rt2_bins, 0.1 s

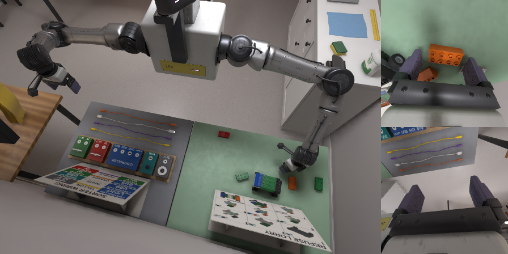R 315 -450 435, 0 0 -100, 0 -100 0, 94. L 321 596 34, 0 -1 -100, -68 74 0, 84. Camera 689 230 1110, -40 -16 -90, -23 97 -7

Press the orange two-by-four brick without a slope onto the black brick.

0 128 128 128 128 128 128 0 128 128 126 128 128 128 120
